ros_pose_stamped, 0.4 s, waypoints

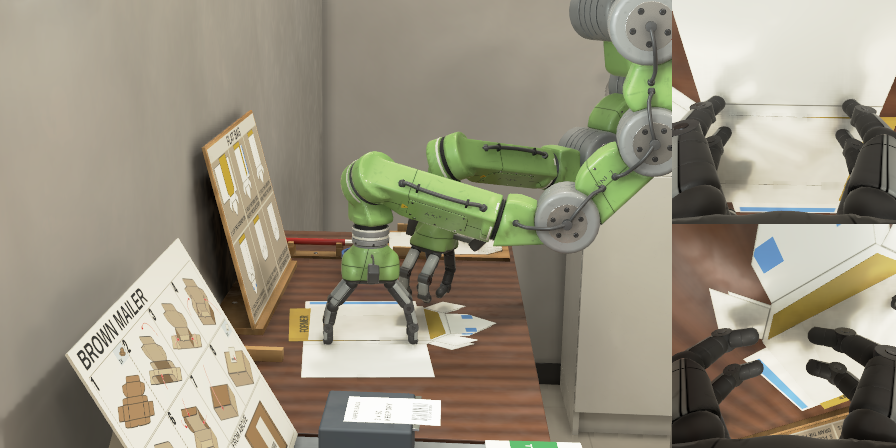R 403 2 26, 17 4 -98, 36 93 10, 44, tips 19 -30 131, 18 30 130, -18 30 130, -18 -30 131. L 484 159 15, 0 0 -100, 99 11 0, 120, tips 18 68 147, 18 -68 147, -18 -68 146, -18 68 146. Base. Camera 359 1881 617, 10 -97 -24, -99 -10 0
right_pose: {position: {x: 0.4032, y: 0.0016, z: 0.0261}, orientation: {x: 0.186, y: 0.978, z: 0.038, w: 0.082}}
right_gripper: {position: 0.0437}
right_thumb: {thumb_x: 0.0188, thumb_y: -0.0300, thumb_z: 0.1307}
right_index: {index_x: 0.0184, index_y: 0.0297, index_z: 0.1303}
right_middle: {middle_x: -0.0184, middle_y: 0.0300, middle_z: 0.1302}
right_ring: {ring_x: -0.0184, ring_y: -0.0295, ring_z: 0.1307}
left_pose: {position: {x: 0.4838, y: 0.1592, z: 0.0147}, orientation: {x: 0.669, y: 0.744, z: -0.002, w: 0.001}}
left_gripper: {position: 0.1202}
left_thumb: {thumb_x: 0.0182, thumb_y: 0.0678, thumb_z: 0.1469}
left_index: {index_x: 0.0184, index_y: -0.0683, index_z: 0.1466}
left_middle: {middle_x: -0.0184, middle_y: -0.0678, middle_z: 0.1464}
left_ring: {ring_x: -0.0184, ring_y: 0.0685, ring_z: 0.1463}
base: {forward: 0.0000, left: 0.0000, turn_left: 0.000}

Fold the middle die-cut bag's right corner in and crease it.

right_pose: {position: {x: 0.3811, y: -0.0298, z: 0.0194}, orientation: {x: 0.321, y: 0.944, z: 0.015, w: 0.079}}
right_gripper: {position: 0.0439}
right_thumb: {thumb_x: 0.0185, thumb_y: -0.0305, thumb_z: 0.1311}
right_index: {index_x: 0.0184, index_y: 0.0299, index_z: 0.1304}
right_middle: {middle_x: -0.0184, middle_y: 0.0303, middle_z: 0.1299}
right_ring: {ring_x: -0.0184, ring_y: -0.0291, ring_z: 0.1303}
left_pose: {position: {x: 0.4830, y: 0.1595, z: 0.0102}, orientation: {x: 0.667, y: 0.745, z: -0.002, w: 0.001}}
left_gripper: {position: 0.1209}
left_thumb: {thumb_x: 0.0182, thumb_y: 0.0681, thumb_z: 0.1466}
left_index: {index_x: 0.0184, index_y: -0.0683, index_z: 0.1467}
left_middle: {middle_x: -0.0184, middle_y: -0.0633, middle_z: 0.1484}
left_ring: {ring_x: -0.0184, ring_y: 0.0668, ring_z: 0.1471}
